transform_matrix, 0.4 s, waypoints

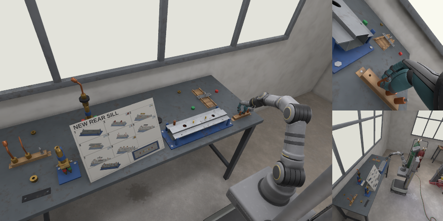R 540 -229 48, 0 0 -100, 100 0 0, 6, tips 13 31 104, 20 50 106, 5 50 105. Base. Camera -88 748 960, 63 -39 -67, -48 -88 7
matrix: 0.002 1.000 0.000 0.540 1.000 -0.002 -0.001 -0.229 -0.001 0.000 -1.000 0.048; gripper: 0.006; thumb: 0.013 0.031 0.104; index: 0.020 0.050 0.106; middle: 0.005 0.050 0.105
base: 0.000 0.000 0.000

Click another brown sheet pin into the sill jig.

matrix: 0.002 1.000 0.001 0.540 1.000 -0.002 -0.001 -0.228 -0.001 0.001 -1.000 0.054; gripper: 0.000; thumb: 0.014 0.046 0.099; index: 0.018 0.041 0.103; middle: 0.005 0.043 0.102
